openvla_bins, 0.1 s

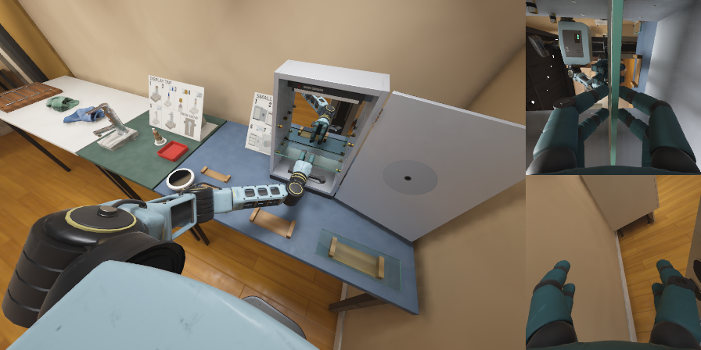R 144 796 453, -25 93 -27, -77 -3 63, 112, tips 19 -66 131, 19 66 131, -19 66 131, -19 -66 131. L 191 -78 734, 41 -64 65, -2 70 71, 8, tips 19 11 128, 19 -13 130, -19 -13 131, -19 12 130. Base. Camera 1478, 0 -65 -76

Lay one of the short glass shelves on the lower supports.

128 128 128 128 128 128 255 128 128 128 128 128 128 128 128 128 128 128 128 122 139 119 128 128 128 18 128 128 128 128 128 128 128 128 128 128 128 128 128 128 128
